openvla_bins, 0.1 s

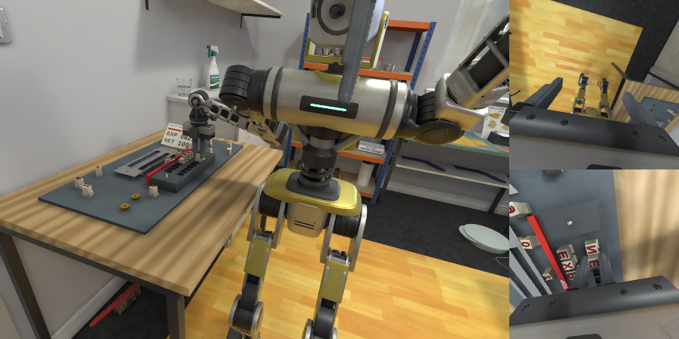R -216 -60 1033, -9 90 43, 95 21 -24, 17. L 134 -55 205, -9 90 43, -95 -22 24, 110. Base. Camera 491, 9 -90 -43

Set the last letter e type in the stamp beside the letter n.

128 130 129 128 128 128 31 128 128 128 128 128 128 255 128 128 128
